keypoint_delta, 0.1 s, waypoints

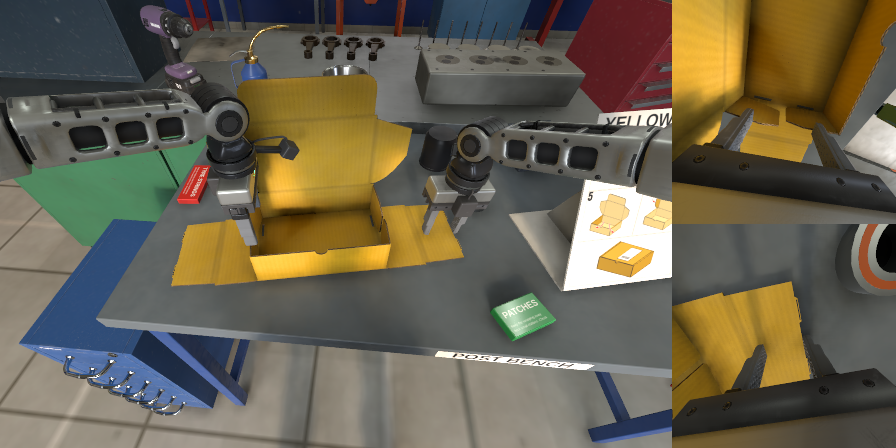R 218 483 413, -6 100 -1, 99 7 11, 51. L -153 415 373, 0 100 0, 11 0 -99, 82. Base. Head 0 49. Camera 498, 0 75 66, 100 0 0

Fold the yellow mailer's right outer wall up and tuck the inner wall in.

R498495501499498499490500499 L498515501501497490500502499 B500500500 E501500
